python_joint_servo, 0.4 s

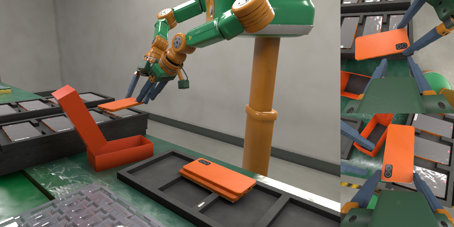R joints 71 12 -115 88 -145 36 -123, 391 71 131, 36 46 -81, 78 -62 0, 75. L joints 11 65 -50 119 41 -33 9, 353 140 150, 48 -44 -76, -70 -71 -2, 48. Torso joints 901. Camera 317 967 331, -5 -96 -27, -100 5 1
right.servo_j([1.232, 0.210, -2.003, 1.544, -2.525, 0.632, -2.141])
right.gripper.move(0.075)
left.servo_j([0.195, 1.130, -0.877, 2.076, 0.707, -0.573, 0.161])
left.gripper.move(0.048)
torso.move(0.901)

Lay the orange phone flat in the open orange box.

right.servo_j([1.263, 0.244, -2.050, 1.605, -2.509, 0.564, -2.215])
right.gripper.move(0.064)
left.servo_j([0.459, 1.253, -1.038, 1.929, 1.479, -0.571, -0.670])
left.gripper.move(0.080)
